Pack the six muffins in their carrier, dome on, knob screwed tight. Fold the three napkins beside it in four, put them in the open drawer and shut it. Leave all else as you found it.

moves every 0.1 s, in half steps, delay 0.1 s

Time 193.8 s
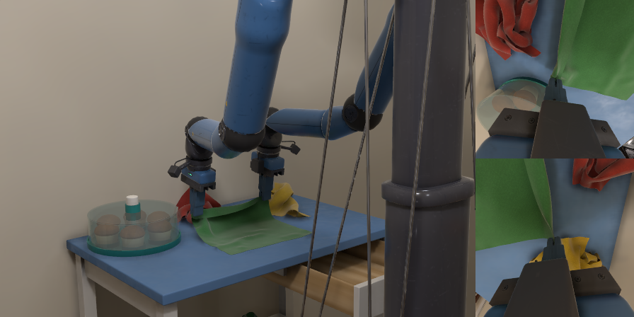C512 R517640742492599512440485578002e575565679 L470640706492599512560515421002e502566626

R495508507499500498500 L495508507
hold
hold
hold
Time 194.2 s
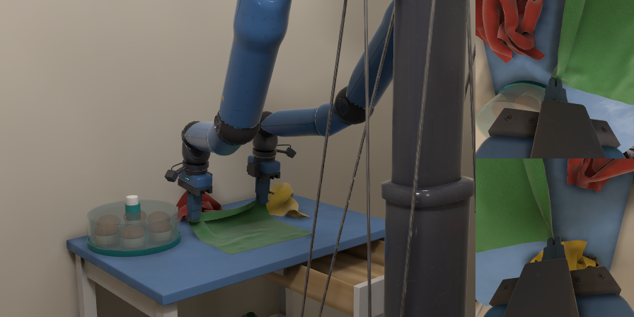C512 R516642744493599511440486579002e573563680 L469641708492599512560514421002e501565628

hold
hold
R506488492497500500500 L505488493497500500500
R513478481496500498500 L510476484495502497500
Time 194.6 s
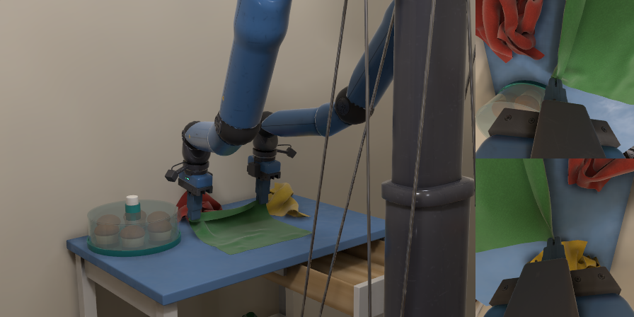C512 R516641743493599511440487579002e573563680 L469641707492599512560514421002e501565628

R519468473495502497500 L515468474495502497500
R522464467493504495500 L519464467495502497500
R525470462495502497500 L524470463493502495500
R527478458495502497500 L525476462493502495500
